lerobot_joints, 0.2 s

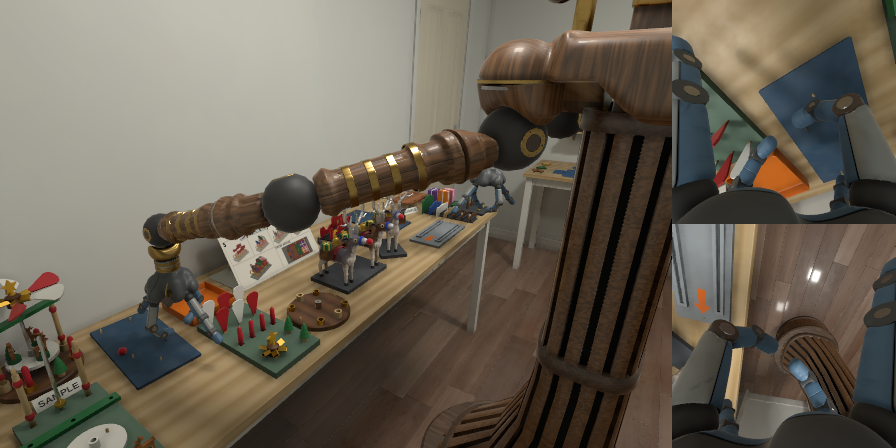R joints 107 89 -110 139 74 -78 -116, 343 -484 181, 0 1 -100, -87 49 1, 28, tips 0 -24 163, 144 0 160, -1 24 163, -146 0 158. L joints 55 79 -103 52 89 -73 -82, 755 635 76, 0 0 -100, -18 98 0, 36, tips 0 28 162, 140 0 163, 0 -28 163, -146 0 158. Torso joints 386. Base. Camera -140 1082 711, 58 -73 -35, -79 -62 -2
{"right_j1.pos": 106.9, "right_j2.pos": 89.1, "right_j3.pos": -109.9, "right_j4.pos": 139.4, "right_j5.pos": 74.5, "right_j6.pos": -77.8, "right_j7.pos": -116.1, "right_grip.pos": 14, "right_thumb_x.pos": 0.0, "right_thumb_y.pos": -24.0, "right_thumb_z.pos": 162.8, "right_index_x.pos": 143.9, "right_index_y.pos": -0.1, "right_index_z.pos": 159.6, "right_middle_x.pos": -0.5, "right_middle_y.pos": 23.9, "right_middle_z.pos": 163.2, "right_ring_x.pos": -145.7, "right_ring_y.pos": 0.2, "right_ring_z.pos": 157.9, "left_j1.pos": 55.4, "left_j2.pos": 78.7, "left_j3.pos": -103.5, "left_j4.pos": 51.7, "left_j5.pos": 89.1, "left_j6.pos": -72.5, "left_j7.pos": -81.8, "left_grip.pos": 19, "left_thumb_x.pos": 0.0, "left_thumb_y.pos": 28.2, "left_thumb_z.pos": 162.5, "left_index_x.pos": 140.0, "left_index_y.pos": 0.1, "left_index_z.pos": 162.8, "left_middle_x.pos": 0.3, "left_middle_y.pos": -27.8, "left_middle_z.pos": 162.7, "left_ring_x.pos": -145.7, "left_ring_y.pos": -0.2, "left_ring_z.pos": 157.7, "t1.pos": 385.7, "forward.pos": 0.0, "left.pos": 0.0, "turn_left.pos": 0.0}

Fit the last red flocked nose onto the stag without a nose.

{"right_j1.pos": 106.8, "right_j2.pos": 89.0, "right_j3.pos": -109.9, "right_j4.pos": 139.4, "right_j5.pos": 74.5, "right_j6.pos": -77.8, "right_j7.pos": -116.1, "right_grip.pos": 14, "right_thumb_x.pos": 0.0, "right_thumb_y.pos": -24.1, "right_thumb_z.pos": 162.8, "right_index_x.pos": 146.7, "right_index_y.pos": -0.1, "right_index_z.pos": 156.8, "right_middle_x.pos": -0.6, "right_middle_y.pos": 23.9, "right_middle_z.pos": 163.1, "right_ring_x.pos": -145.3, "right_ring_y.pos": 0.2, "right_ring_z.pos": 158.1, "left_j1.pos": 55.2, "left_j2.pos": 78.6, "left_j3.pos": -103.5, "left_j4.pos": 51.3, "left_j5.pos": 89.2, "left_j6.pos": -72.5, "left_j7.pos": -82.0, "left_grip.pos": 19, "left_thumb_x.pos": 0.0, "left_thumb_y.pos": 28.3, "left_thumb_z.pos": 162.5, "left_index_x.pos": 145.6, "left_index_y.pos": 0.1, "left_index_z.pos": 157.1, "left_middle_x.pos": 0.3, "left_middle_y.pos": -27.2, "left_middle_z.pos": 162.9, "left_ring_x.pos": -145.2, "left_ring_y.pos": -0.3, "left_ring_z.pos": 158.3, "t1.pos": 385.7, "forward.pos": 1.6, "left.pos": 1.1, "turn_left.pos": 0.0}
